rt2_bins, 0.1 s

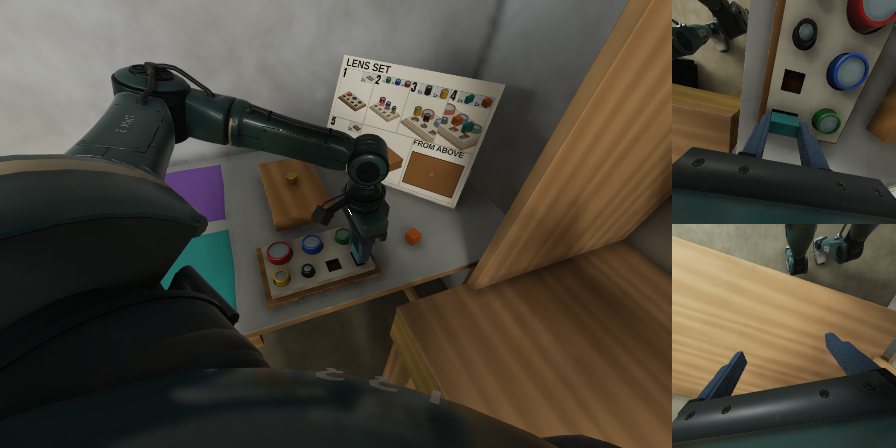R 297 -251 1071, 0 -1 -100, 0 100 -1, 110. L 407 272 909, -1 1 -100, 49 87 0, 37. Base. Head 41 46. Camera 90 53 1371, 52 46 -72, 66 -75 0

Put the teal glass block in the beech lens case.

0 128 128 128 128 128 128 0 128 128 127 128 128 128 180 128 128 128 128 128
